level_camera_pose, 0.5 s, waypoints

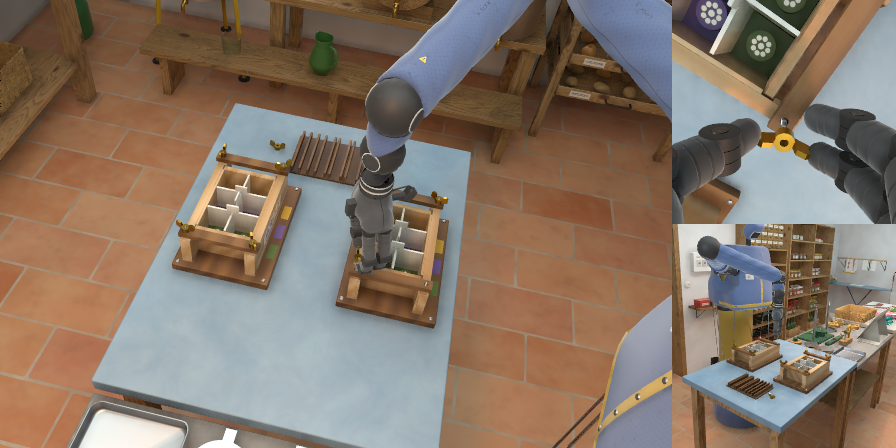R 139 971 786, 0 100 0, 30 0 -95, 32, tips 0 -28 176, 15 24 177, -15 29 178. Base. Camera 1108, 7 75 66, 100 -9 0
R535743446500600500530500405032t500500500i500500500m500500500 B500500500

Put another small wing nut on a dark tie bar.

R535746446500600500530500405017t500502500i500501501m500495499
